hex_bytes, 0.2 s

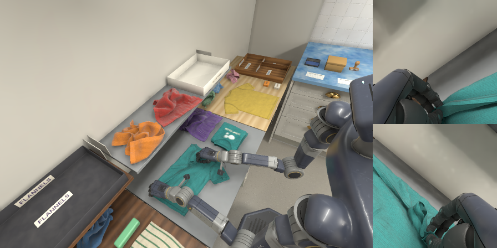R 5 943 612, -39 90 20, -80 -44 41, 0, tips 16 42 122, 21 57 126, 4 56 124, -12 51 122, -27 53 109. L -236 944 443, -37 91 19, 81 42 -42, 0, tips 15 -44 122, 21 -58 125, 3 -56 125, -12 -52 122, -28 -53 109. Base. Camera 978, -6 71 70, 100 8 0

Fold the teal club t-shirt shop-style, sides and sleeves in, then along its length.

8087ED7F2800800800FF27F376183380886981A7FD83E81880084E8007F48448007FB81F7F0800800800FFF7F38B38388097948208087BC8118007B28007FF7C5800800800800
